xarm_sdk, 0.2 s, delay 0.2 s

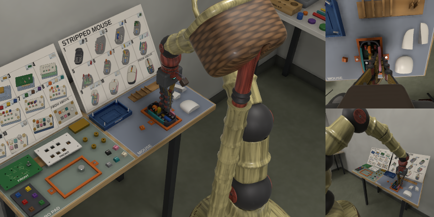R 596 -112 40, -1 0 -100, 16 -99 0, 7. Base. Camera -541 790 1327, 59 -46 -67, -57 -82 6
arm.set_servo_cartesian([595.7, -111.6, 40.4, 180.0, 0.8, 8.9])
arm.set_gripper_position(44)
base.move(0.0, 0.0, 0.0)

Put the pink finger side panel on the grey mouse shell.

arm.set_servo_cartesian([595.4, -112.0, 39.7, 180.0, 0.8, 8.9])
arm.set_gripper_position(142)
base.move(0.1, 0.0, 0.0)
